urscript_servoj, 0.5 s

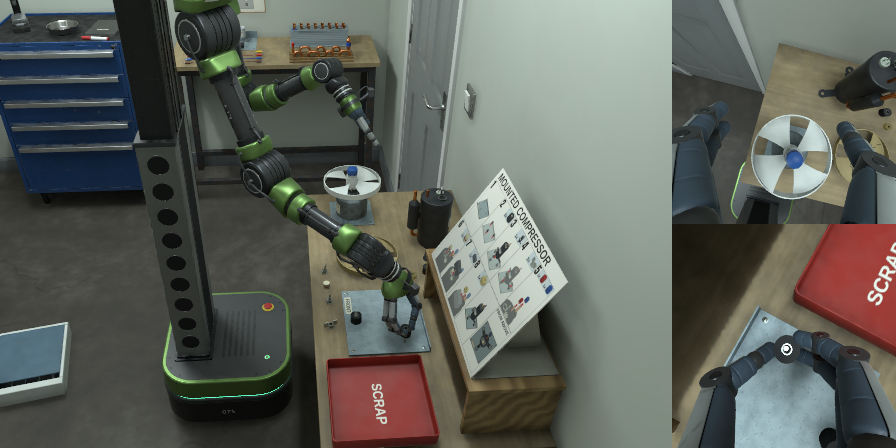R joints 43 20 60 37 -53 77, 547 -620 877, 20 -43 -88, -84 -54 8, 18, tips 0 -16 144, 12 18 146, -12 20 146. L joints -27 0 123 17 -76 117, 519 13 1100, 52 9 -85, 16 -99 0, 120, tips 0 69 146, 12 -68 147, -12 -68 147. Torso joints 771. Base. Camera 275 -1729 2017, 7 81 -59, 100 -8 1
servoj([0.7535, 0.3535, 1.0511, 0.6541, -0.9213, 1.3442]) # right
rq_move(219) # right
set_thumb([0.000, -0.016, 0.144]) # right
set_index([0.012, 0.018, 0.146]) # right
set_middle([-0.012, 0.020, 0.146]) # right
servoj([-0.4669, -0.0033, 2.1429, 0.2952, -1.3225, 2.0430]) # left
rq_move(13) # left
set_thumb([0.000, 0.069, 0.146]) # left
set_index([0.012, -0.068, 0.147]) # left
set_middle([-0.012, -0.068, 0.147]) # left
set_torso([0.771])
set_base([0.000, 0.000, 0.0000])

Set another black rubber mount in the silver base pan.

servoj([0.7531, 0.3555, 1.0380, 0.6598, -0.9124, 1.3360]) # right
rq_move(250) # right
set_thumb([0.000, 0.002, 0.137]) # right
set_index([0.012, 0.002, 0.139]) # right
set_middle([-0.012, 0.003, 0.139]) # right
servoj([-0.4678, -0.0024, 2.1421, 0.2937, -1.3233, 2.0436]) # left
